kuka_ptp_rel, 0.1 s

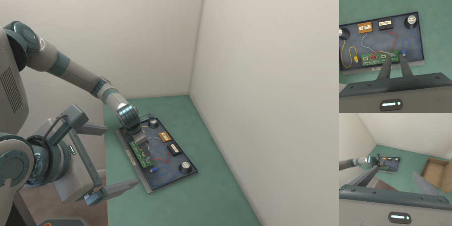R joints 52 61 -17 142 -84 79 46, 460 -198 541, 41 64 -65, 55 -74 -38, 128. L joints 31 36 -55 120 27 -103 86, 516 217 118, 29 15 -95, 45 -89 0, 29. Torso joints 912. Base. Camera 535 -546 929, 8 79 -60, 100 -4 8

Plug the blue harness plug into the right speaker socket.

L: PTP_REL {A1 1.39, A2 -1.04, A3 1.24, A4 -3.78, A5 4.01, A6 -0.36, A7 -1.98}
